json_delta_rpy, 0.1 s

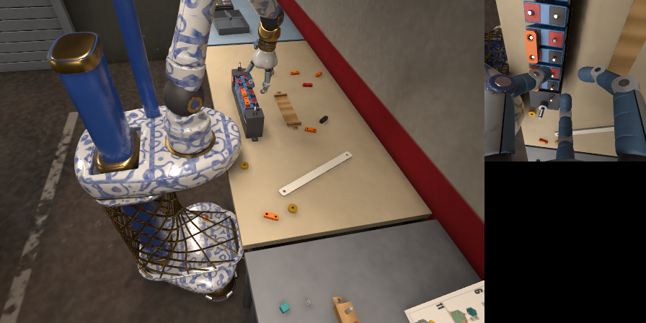R 340 218 1008, -7 1 -100, 92 -40 -7, 38, tips 0 -28 147, 23 14 146, -23 14 146. Base. Camera 80 -659 1607, 15 64 -75, 98 -19 3

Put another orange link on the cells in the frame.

{"arm": {"position": {"x": 19.8, "y": -12.0, "z": -7.5}, "rotation": {"roll": -0.7, "pitch": -0.4, "yaw": -9.4}, "grip": 0.28}}
